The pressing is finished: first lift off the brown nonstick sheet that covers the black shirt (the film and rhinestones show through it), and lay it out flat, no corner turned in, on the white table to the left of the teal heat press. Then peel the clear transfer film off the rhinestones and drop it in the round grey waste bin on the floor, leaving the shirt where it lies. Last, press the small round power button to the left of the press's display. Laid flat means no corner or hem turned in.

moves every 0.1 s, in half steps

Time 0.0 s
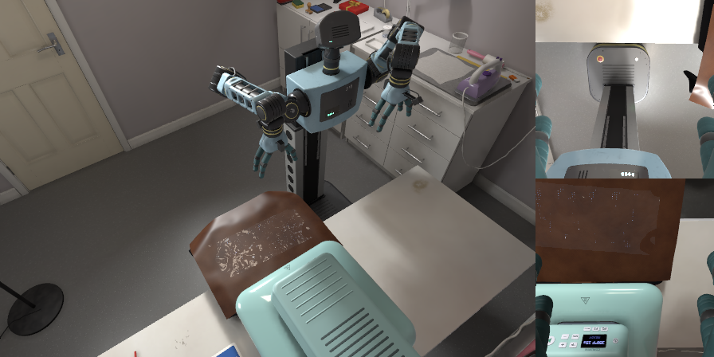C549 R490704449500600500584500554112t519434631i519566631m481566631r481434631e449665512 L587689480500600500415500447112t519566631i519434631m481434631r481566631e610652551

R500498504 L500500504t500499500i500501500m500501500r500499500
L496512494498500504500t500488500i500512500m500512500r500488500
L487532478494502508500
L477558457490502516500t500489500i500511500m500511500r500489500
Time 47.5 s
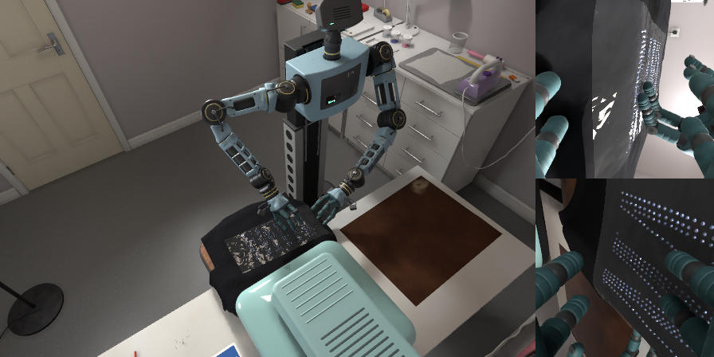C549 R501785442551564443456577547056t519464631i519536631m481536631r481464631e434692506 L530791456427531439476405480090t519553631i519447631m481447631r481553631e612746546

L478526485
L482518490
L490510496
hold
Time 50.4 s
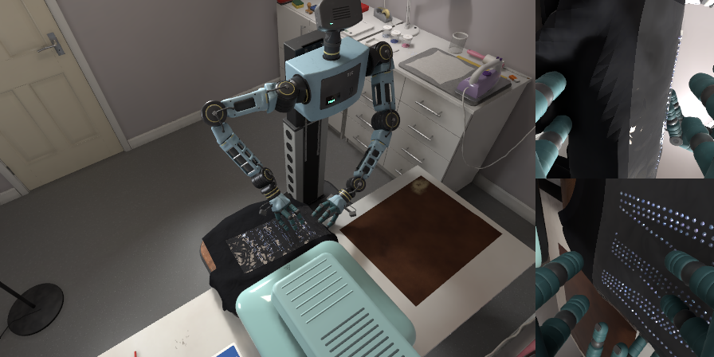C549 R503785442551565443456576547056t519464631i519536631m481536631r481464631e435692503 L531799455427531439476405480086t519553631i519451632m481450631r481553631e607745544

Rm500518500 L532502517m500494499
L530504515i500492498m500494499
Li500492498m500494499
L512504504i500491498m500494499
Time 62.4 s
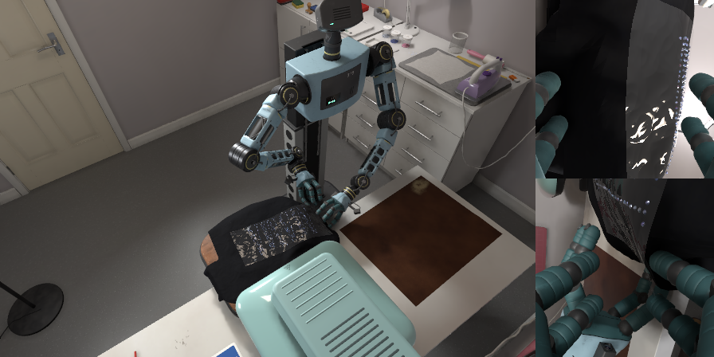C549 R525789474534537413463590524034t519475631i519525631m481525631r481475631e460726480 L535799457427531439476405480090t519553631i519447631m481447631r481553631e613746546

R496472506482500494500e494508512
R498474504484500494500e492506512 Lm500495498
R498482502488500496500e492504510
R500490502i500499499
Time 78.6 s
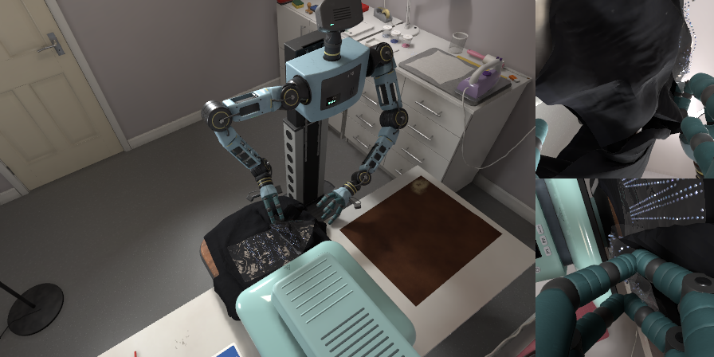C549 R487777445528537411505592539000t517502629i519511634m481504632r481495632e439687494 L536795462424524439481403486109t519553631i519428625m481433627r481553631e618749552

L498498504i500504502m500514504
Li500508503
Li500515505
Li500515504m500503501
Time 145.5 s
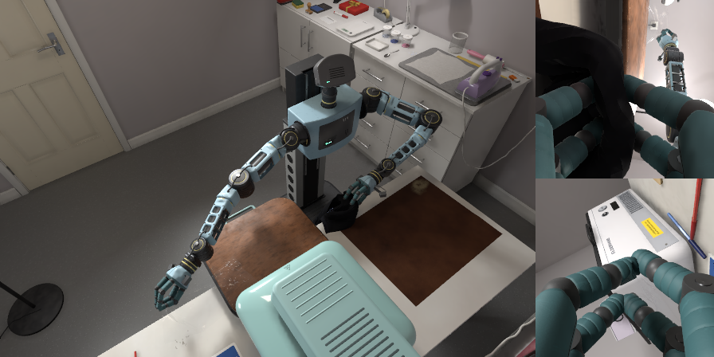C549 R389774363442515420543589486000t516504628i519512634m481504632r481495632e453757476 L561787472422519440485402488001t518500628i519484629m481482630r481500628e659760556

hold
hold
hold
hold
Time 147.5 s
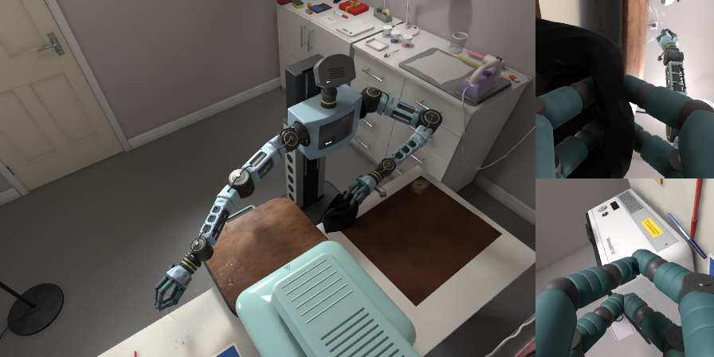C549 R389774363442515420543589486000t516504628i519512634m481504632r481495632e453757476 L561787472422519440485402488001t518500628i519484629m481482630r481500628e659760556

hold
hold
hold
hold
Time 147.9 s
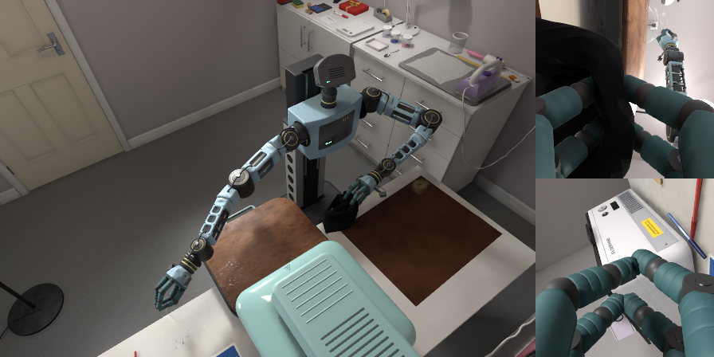C549 R389775363442515420543589486000t516504628i519512634m481504632r481495632e453757476 L561787472422519440485402488001t518500628i519484629m481482630r481500628e659760556

hold
hold
hold
hold
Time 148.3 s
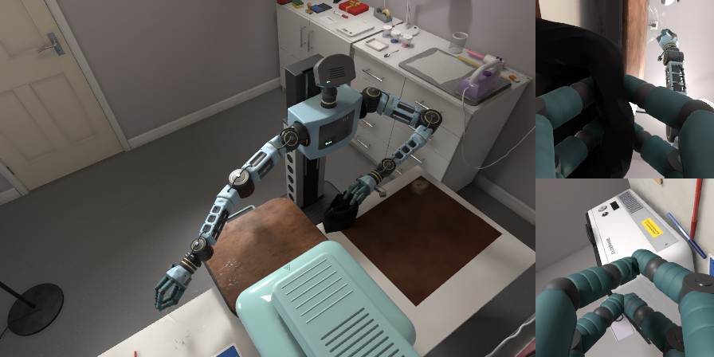C549 R389774363442515420543589486000t516504628i519512634m481504632r481495632e453757476 L561787472422519440485402488001t518500628i519484629m481482630r481500628e659760556

hold
hold
hold
hold
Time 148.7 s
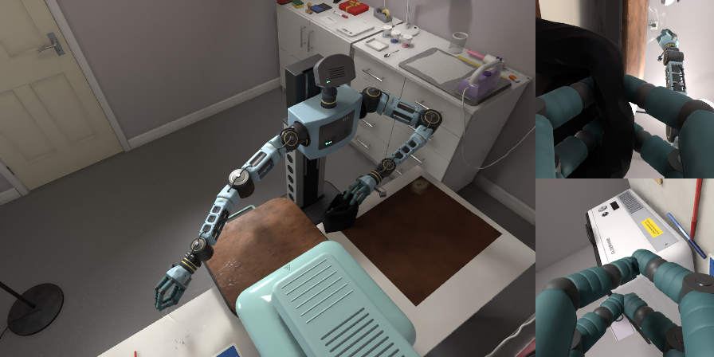C549 R389774363442515420543589486000t516504628i519512634m481504632r481495632e453757476 L561787472422519440485402488001t518500628i519484629m481482630r481500628e659760556

hold
hold
hold
hold
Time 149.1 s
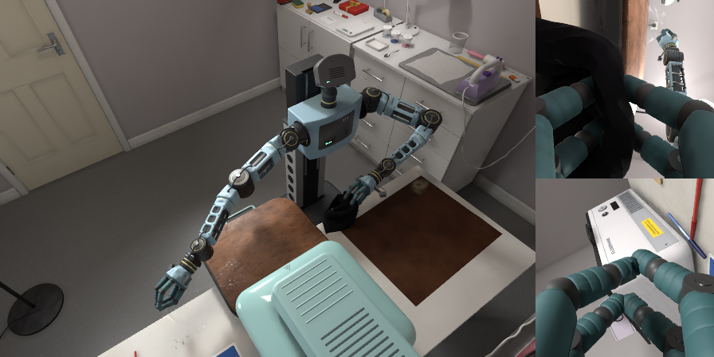C549 R389774363442515420543589486000t516504628i519512634m481504632r481495632e453757476 L561787472422519440485402488001t518500628i519484629m481482630r481500628e659760556

hold
hold
hold
hold
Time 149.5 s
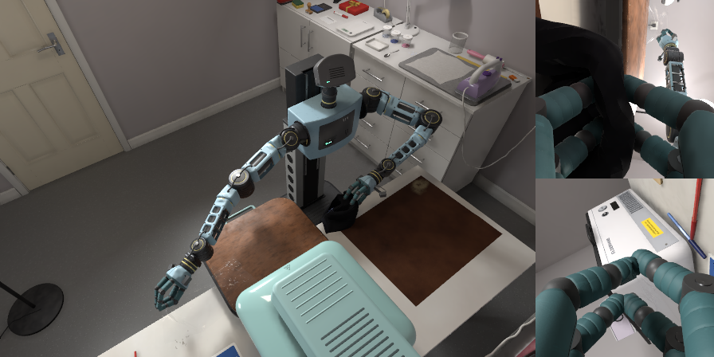C549 R389774363442515420543589486000t516504628i519512634m481504632r481495632e453757476 L561787472422519440485402488001t518500628i519484629m481482630r481500628e659760556

hold
hold
hold
hold
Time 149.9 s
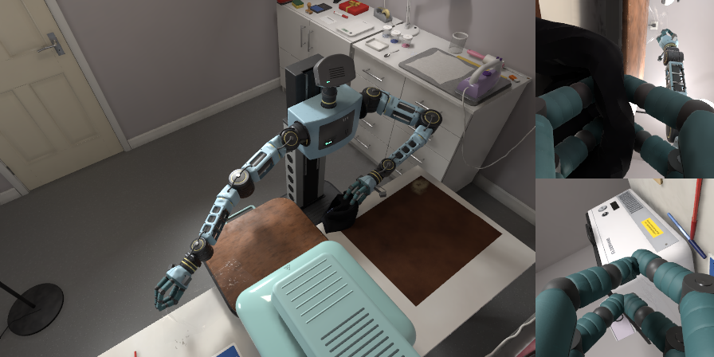C549 R389775363442515420543589486000t516504628i519512634m481504632r481495632e453757476 L561787472422519440485402488001t518500628i519484629m481482630r481500628e659760556

hold
hold
hold
hold
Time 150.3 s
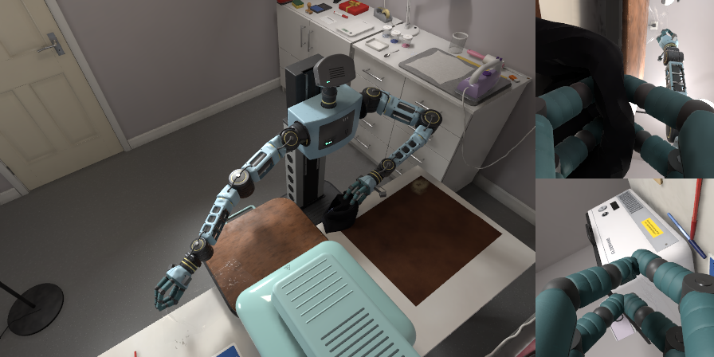C549 R389774363442515420543589486000t516504628i519512634m481504632r481495632e453757476 L561787472422519440485402488001t518500628i519484629m481482630r481500628e659760556

hold
hold
hold
hold
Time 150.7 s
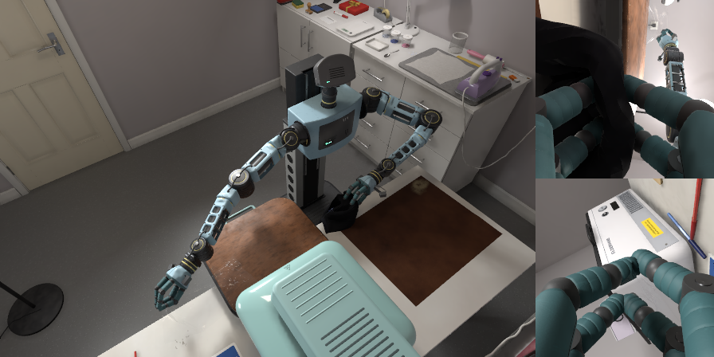C549 R389774363442515420543589486000t516504628i519512634m481504632r481495632e453757476 L561787472422519440485402488001t518500628i519484629m481482630r481500628e659760556

hold
hold
hold
hold
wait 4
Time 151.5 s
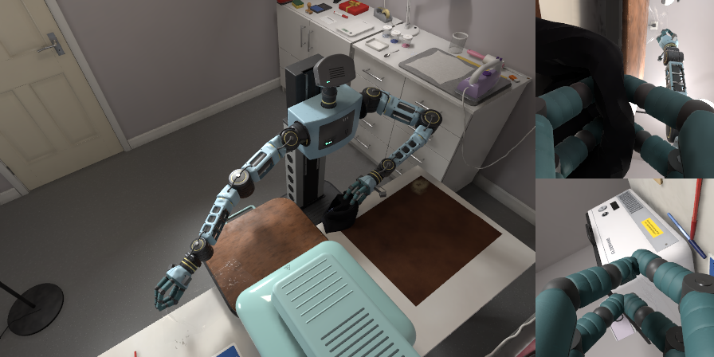C549 R389774363442515420543589486000t516504628i519512634m481504632r481495632e453757476 L561787472422519440485402488001t518500628i519484629m481482630r481500628e659760556

hold
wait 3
R489484526498494500500
R479466546496490500500
R468446567494482500500
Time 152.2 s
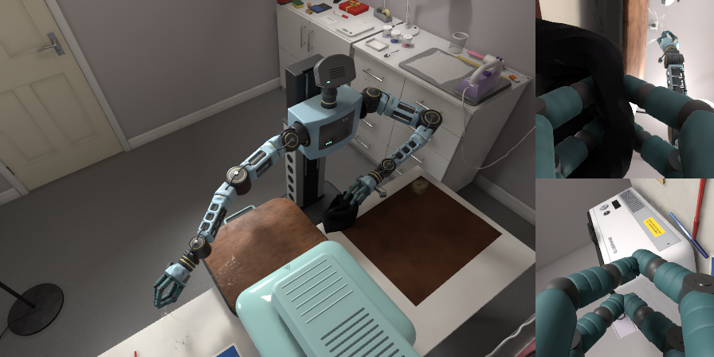C549 R388774364443515419543589486000t516504628i519512634m481504632r481495632e449755480 L562787472422519440485402488001t518500628i519484629m481482630r481500628e659760556

R466438581494478498500
R462440589496478498500
R456448593496480496500
R452450591496482496500
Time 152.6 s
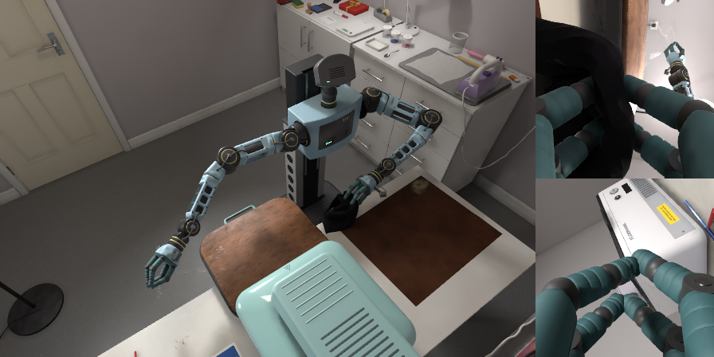C549 R381762378455511412544589488000t516504628i519512634m481504632r481495632e439740494 L562787472422519440485402488001t518500628i519484629m481482630r481500628e659760556

R452454589496482494500
R454454585496480496500e468564577
R458452585494480496500e481562562
R462448579494480498500e489546544
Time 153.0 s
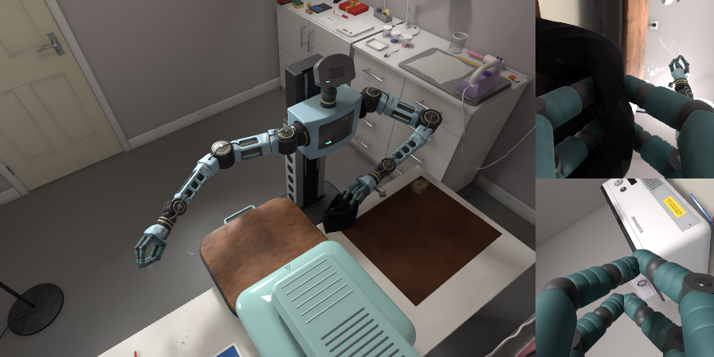C549 R373754392464510407548587491000t516504628i519512634m481504632r481495632e434748508 L561787472422519441485402488001t518500628i519484629m481482630r481500628e659760556

R468452571494482498500
R475460557494486498500
R483474538
hold
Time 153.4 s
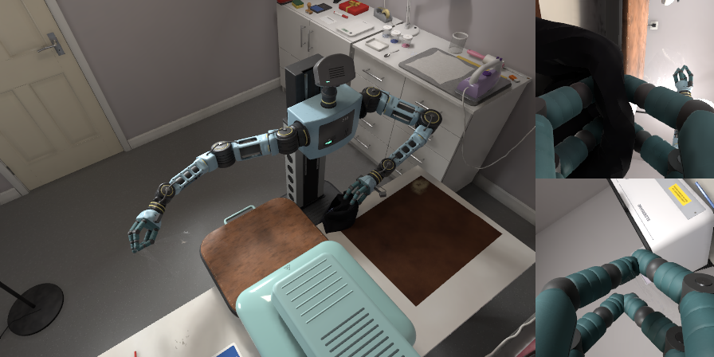C549 R369747402473508404550586493000t516504628i519512634m481504632r481495632e433752513 L561787472422519440485402488001t518500628i519484629m481482630r481500628e659760556

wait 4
R502498502
hold
hold
hold
R500498502
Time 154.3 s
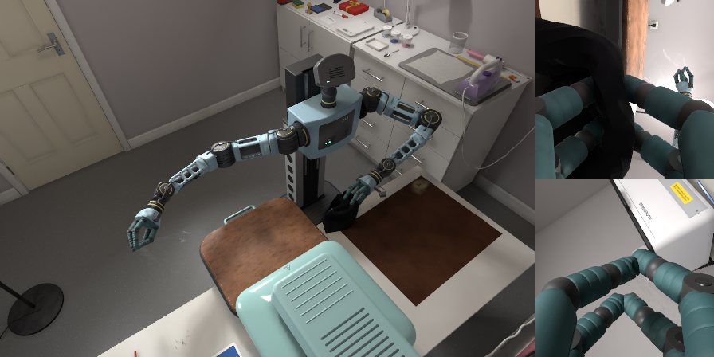C549 R368747402473507404550586492000t516504628i519512634m481504632r481495632e433752513 L561787472422519440485402488001t518500628i519484629m481482630r481500628e659760556

hold
R498492506
R488474516500506500500
R473454529500512500500
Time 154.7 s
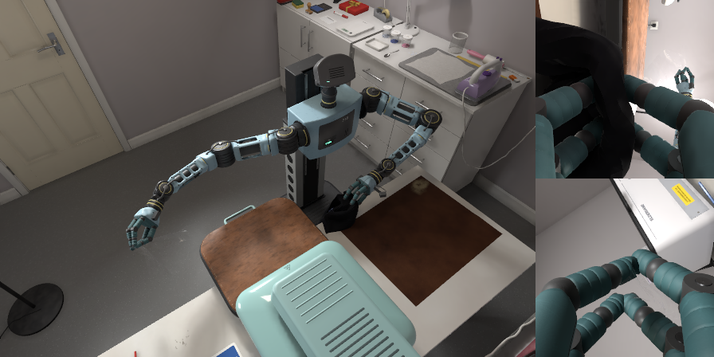C549 R367745403471507404550586492000t516504628i519512634m481504632r481495632e433751513 L561787472422519440485402488001t518500628i519484629m481482630r481500628e659760556

R461436543500520502500
R453424551498524502500
R451420553498526500500
R453422551498524500500
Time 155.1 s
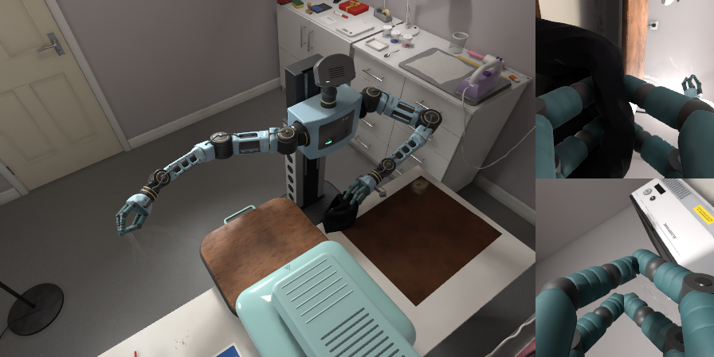C549 R360735410461507408548587486000t516504628i519512634m481504632r481495632e432743517 L561787472422519440485402488001t518500628i519484629m481482630r481500628e659760556

R461432543498520500500
R471446535498516502500
R483466522
hold
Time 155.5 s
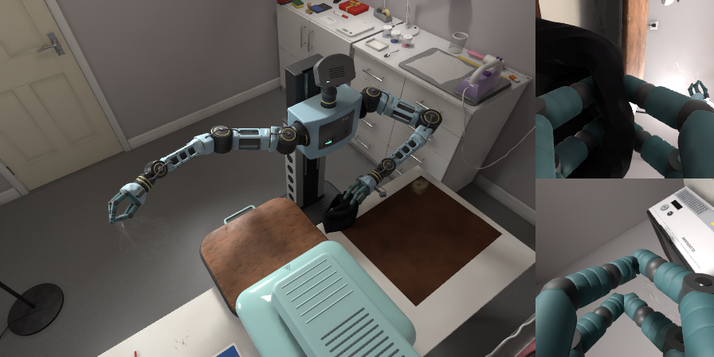C549 R354725416452507413546587481000t516504628i519512634m481504632r481495632e433735518 L561787472422519440485402488001t518500628i519484629m481482630r481500628e659760556

hold
hold
hold
hold
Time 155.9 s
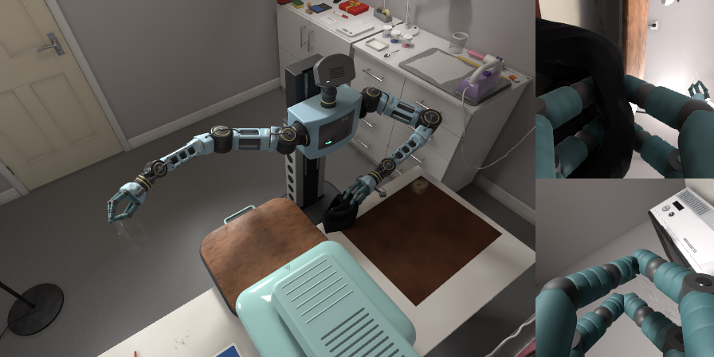C549 R353725416451507413546587481000t516504628i519512634m481504632r481495632e433735518 L561787472422519440485402488001t518500628i519484629m481482630r481500628e659760556

hold
hold
R500500504
hold
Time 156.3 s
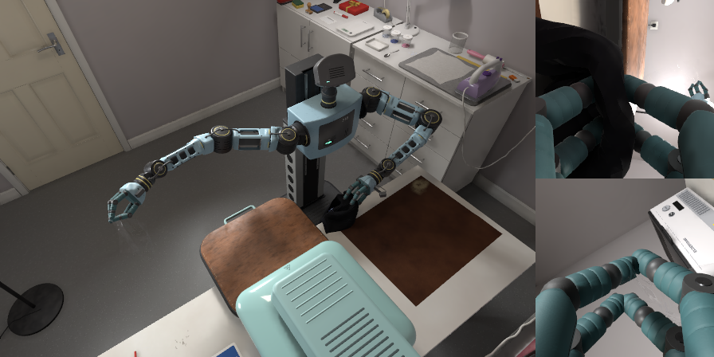C549 R353725416451506413546587481000t516504628i519512634m481504632r481495632e433735518 L561787472422519440485402488001t518500628i519484629m481482630r481500628e659760556

hold
hold
R502498504
hold
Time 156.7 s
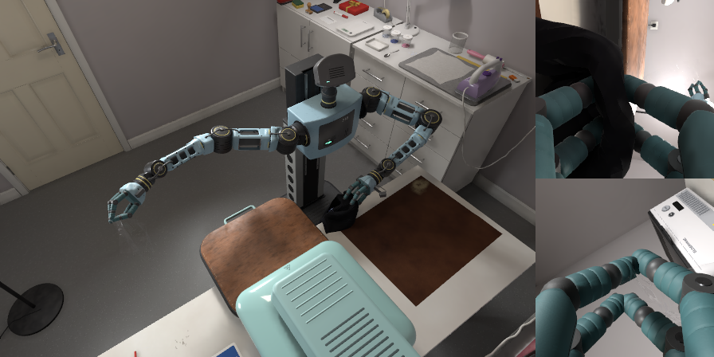C549 R353725417451506413546587481000t516504628i519512634m481504632r481495632e433735518 L561787472422519440485402488001t518500628i519484629m481482630r481500628e659760556

hold
hold
hold
hold
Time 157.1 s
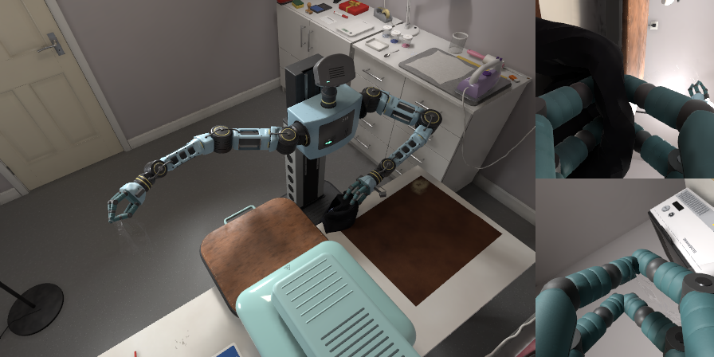C549 R353725417451506413546587481000t516504628i519512634m481504632r481495632e433735518 L561787472422519440485402488001t518500628i519484629m481482630r481500628e659760556

hold
hold
hold
hold
hold
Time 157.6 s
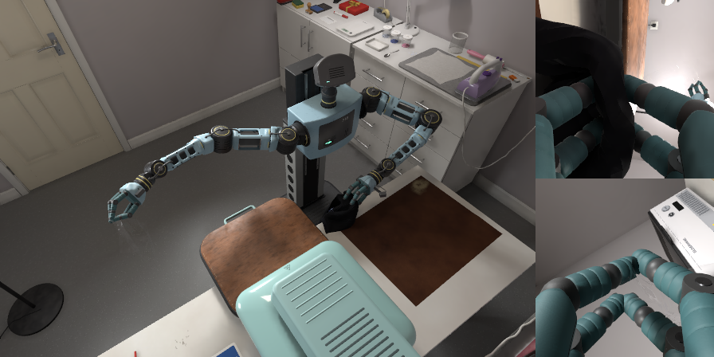C549 R353725417451506413546587481000t516504628i519512634m481504632r481495632e433735518 L561787472422519440485402488001t518500628i519484629m481482630r481500628e659760556

hold
R502500504
R502502504
R500506504e500508498 Le500500498
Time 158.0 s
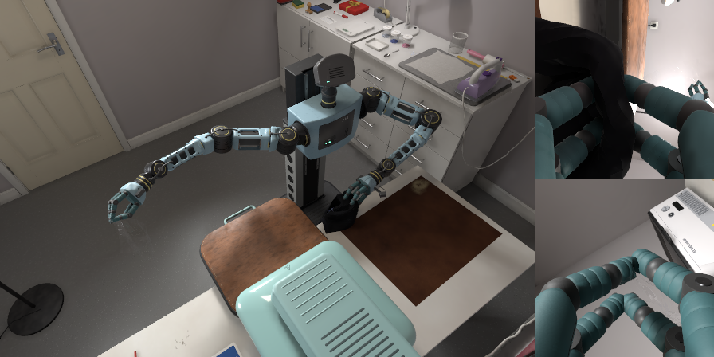C549 R353725417451507413546587481000t516504628i519512634m481504632r481495632e433736519 L561787472422519440485402488001t518500628i519484629m481482630r481500628e659760556

R500508502e500512496 Le500500498
R502512502e500516496 Le500502498
R502514502e500520496 Le502502496
R502518504e500522498 Le502502496
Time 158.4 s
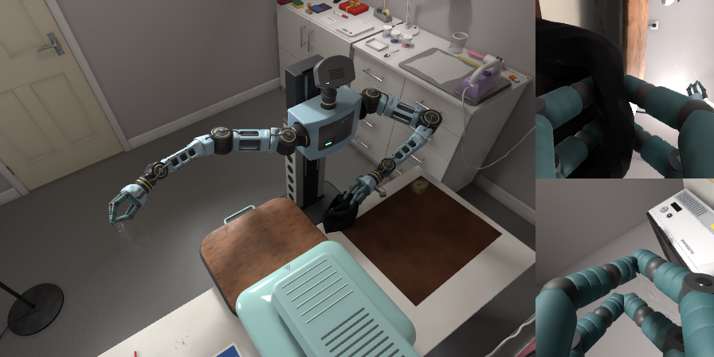C549 R353728417451507413546587481000t516504628i519512634m481504632r481495632e433738518 L561787472422519440485402488001t518500628i519484629m481482630r481500628e659760556

R502520504e500526496 L500496502e502502496
R500524504e500528498 Le502502498
R500526502e500532498 Le502502498
R502530502e500534498 Le502502498
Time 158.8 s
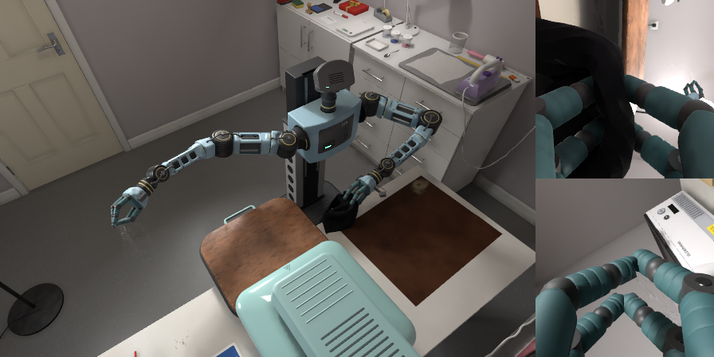C549 R353732417451506413546587481000t516504628i519512634m481504632r481495632e433742518 L561787472422519440485402488001t518500628i519484629m481482630r481500628e660761555

R502534502e500536498 Le500504498
R502536504e500540498 Le500504500
R500536504e500542498 Le500504500
R500540504e500544498 Le500504500
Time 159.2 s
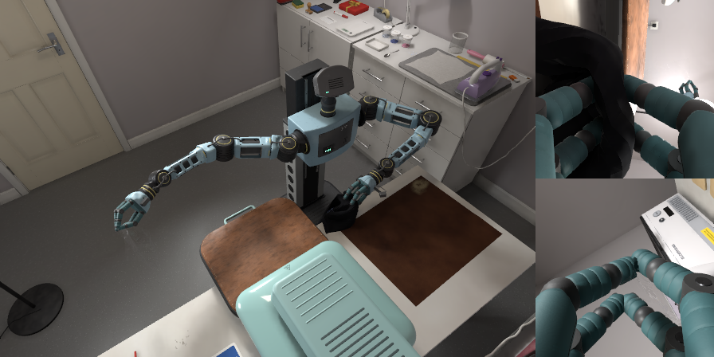C549 R353738417451506413546587481000t516504628i519512634m481504632r481495632e433749518 L561787472422520440485402488001t518500628i519484629m481482630r481500628e660761555

R502542504e500544498 Le498504502
R502546502e500548498 Le498504502
R502546502e500550498 Le496504504
R502548502e500552498 Le496504504
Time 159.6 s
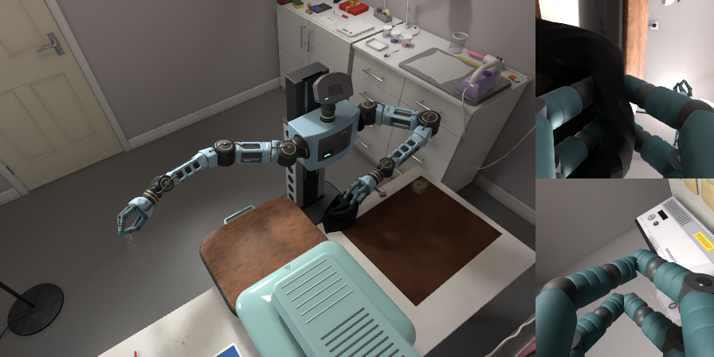C549 R353746417451506413546587481000t516504628i519512634m481504632r481495632e433756518 L561787472422520440485402488001t518500628i519484629m481482630r481500628e660762556

R500550504e500554498 Le494504506
R500552504e500554498 Le494504508
R500554504e500556498 Le492504508
R502556502e500556498 Le490504510
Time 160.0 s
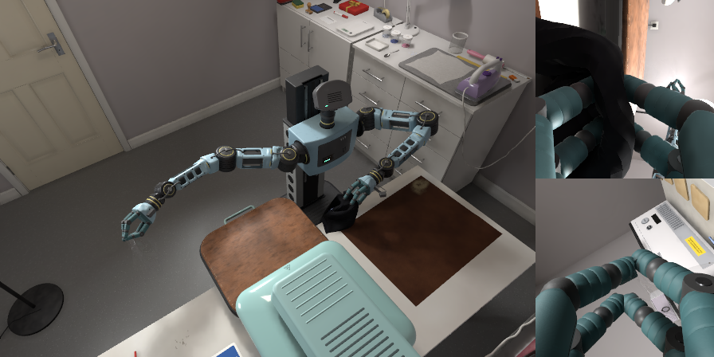C549 R353755417451506413546587481000t516504628i519512634m481504632r481495632e433765518 L561787472422520441484402488001t518500628i519484629m481482630r481500628e659763557

R502556502e500558500 Le490504512
R502556502e500558500 L502496502e488506512
R502556504e500558500 L502496502e488506514
R502558504e500560500 Le486508514
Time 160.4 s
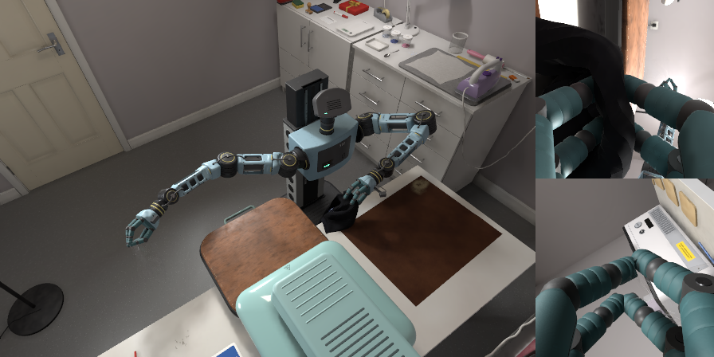C549 R353765417451506413546587481000t516504628i519512634m481504632r481495632e433775519 L561787472422520441485402488001t518500628i519483629m481482630r481500628e657763559

R500558502e500560498 Le484508514
R500554502e500556498 Le484510514
R502550502e500554496 Le484510516
R502550502e500556498 Le482512516
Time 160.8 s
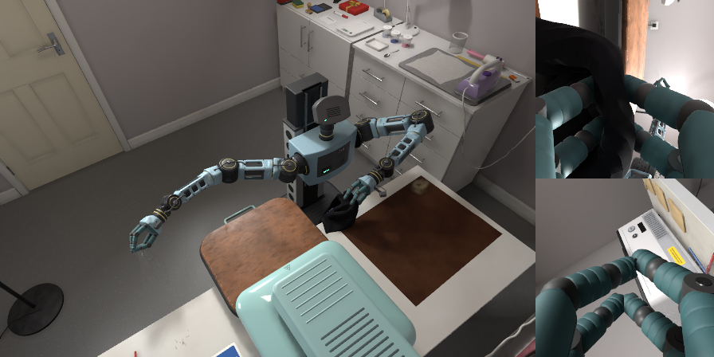C549 R353774417451506413546587481000t516504628i519512634m481504632r481495632e433784519 L561787472422520441485402488001t518500628i519484629m481482630r481500628e654765562

R502550502e500556498 Le482512516
R500548502e500552498 Le482512516
R500546502e500550498 Le482514516
R500548504e500550498 Le480516516
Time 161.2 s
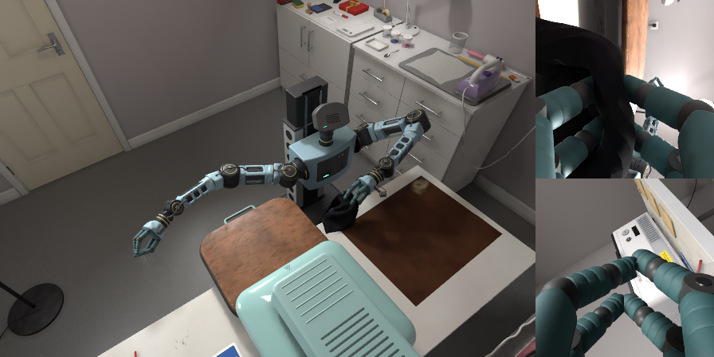C549 R353782417451506413546587481000t516504628i519512634m481504632r481495632e433793519 L561787472422520441484402488001t518500628i519484629m481482630r481500628e651767565

R502550504e500552498 Le478518517
R502552504e500556498 Le476520517
R502552502e500558498 Le476522517
R502552502e500558496 Le476522517
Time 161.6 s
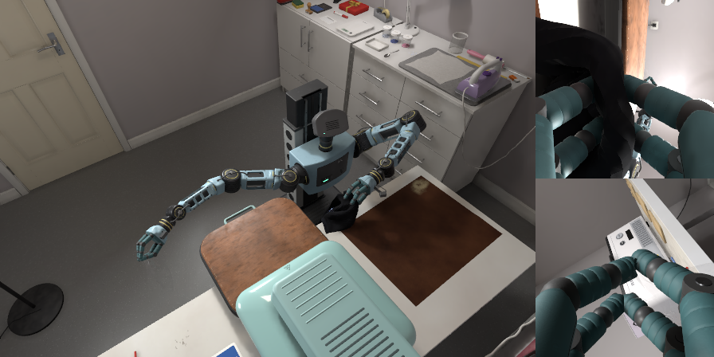C549 R353792417451507413546587481000t516504628i519512634m481504632r481495632e433802519 L561787472422520441484402488001t518500628i519484629m481482630r481500628e647770568

R500550502e500556496 Le476524515
R500550502e500554496 Le476524515
R502548502e500552498 Le476526513
R502546502e500552498 Le476528513
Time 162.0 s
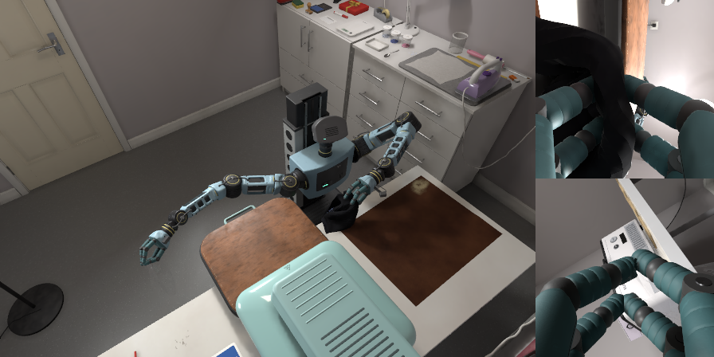C549 R353801417451507413546587481000t516504628i519512634m481504632r481495632e433811518 L561787472422520441484402488001t518500628i519484629m481482630r481500628e643774571

R502542502e500552496 Le476530513
R500540502e500548496 L502500502e476528511
R500538502e500544496 Le478526509
R500536502e500540498 Le482524508
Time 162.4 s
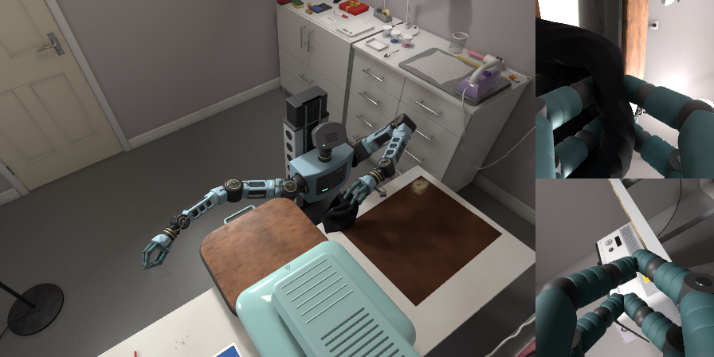C549 R353809417451506413546587481000t516504628i519512634m481504632r481495632e433819518 L561787472422520441484402488001t518500628i519484629m481482630r481500628e639778573

R502534502e500538498 Le484524506
R502532502e500536500 Le484522504
R502530502e500532500 L500500502e486520504
R500526502e500528498 Le488518502
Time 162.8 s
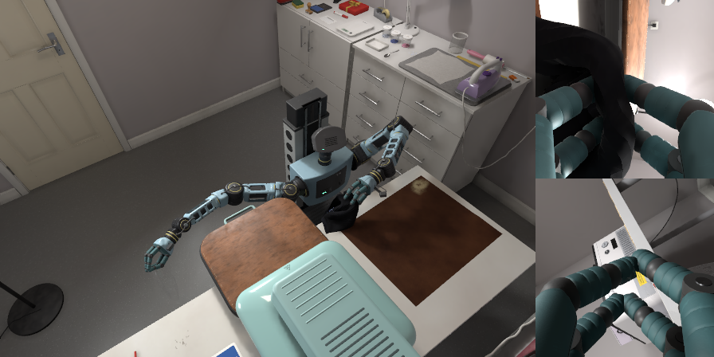C549 R353814417451506413546587481000t516504628i519512634m481504632r481495632e433825518 L561787472422520441484402488001t518500628i519484629m481482630r481500628e637782574

R500522502e500526498 Le490516502
R500520502e500522498 Le490514502
R502516502e500520500
R502512502e500518500
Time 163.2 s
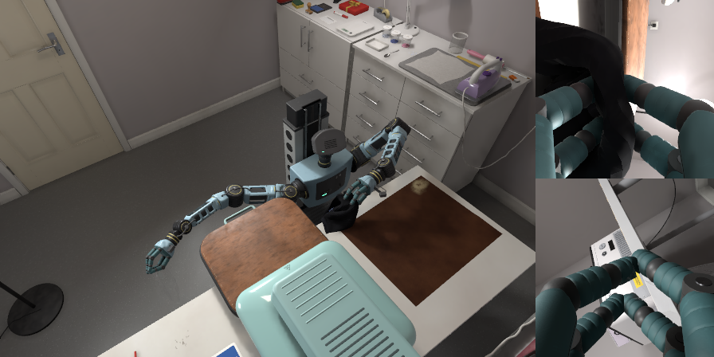C549 R353818417451506413546587481000t516504628i519512634m481504632r481495632e433829518 L561787472422520441484402488001t518500628i519484629m481482630r481500628e635785574

R502508502e500516500
R500506502
hold
hold
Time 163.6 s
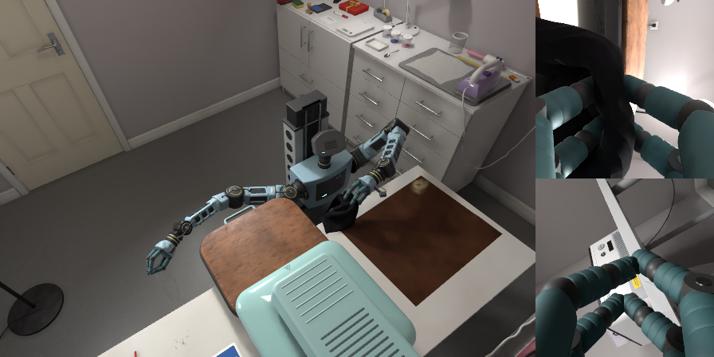C549 R353820417451506413546587481000t516504628i519512634m481504632r481495632e433831518 L561787472422520441484402488001t518500628i519484629m481482630r481500628e634786575

hold
hold
R522510495498492506500
R544524487494482514500
